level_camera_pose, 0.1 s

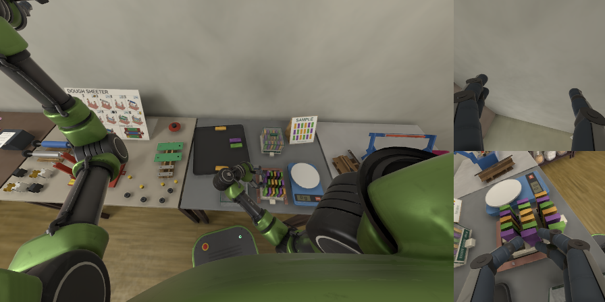R 175 699 285, 76 64 -7, -23 17 -96, 20, tips 0 -18 146, 12 21 147, -12 16 146. L -499 54 508, -39 -28 88, -22 95 21, 126, tips 0 75 145, 12 -74 147, -12 -74 147. Base. Head -14 57. Camera 781, 0 84 54, 100 0 0
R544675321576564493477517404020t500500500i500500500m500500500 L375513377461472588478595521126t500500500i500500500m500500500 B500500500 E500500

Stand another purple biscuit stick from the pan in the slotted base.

R544676321576565495477519405005t500503499i500495498 E501500
